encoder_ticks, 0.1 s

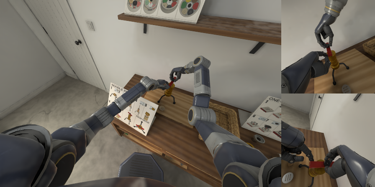R joints 8 58 -3 47 29 -79 -38, 683 -184 287, -5 7 -100, 82 57 0, 15, tips 10 33 123, 24 63 126, 4 63 124, -10 43 56, -22 41 51. L joints 1 45 -49 70 28 -51 31, 592 -112 250, 3 -37 -93, -92 34 -17, 0, tips 33 -78 95, 28 -111 121, 5 -40 64, -10 -37 59, -22 -37 55. Torso joints 728. Base. Head 7 52. Camera 111 9 803, 61 7 -79, 12 -99 0
2141,2712,2017,2587,2380,1144,1620,15,10,33,123,24,63,126,4,63,124,-10,43,56,-22,41,51,2060,2559,1495,2840,2371,1468,2396,0,33,-78,95,28,-111,121,5,-40,64,-10,-37,59,-22,-37,55,728,0,0,2048,2126,2635

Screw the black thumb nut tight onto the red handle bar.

2141,2712,2016,2590,2378,1144,1625,0,25,73,101,20,43,117,5,43,114,-11,42,56,-21,41,52,2059,2560,1493,2839,2377,1469,2389,0,33,-78,95,30,-107,122,5,-41,64,-10,-37,59,-22,-37,54,728,0,0,2048,2126,2635
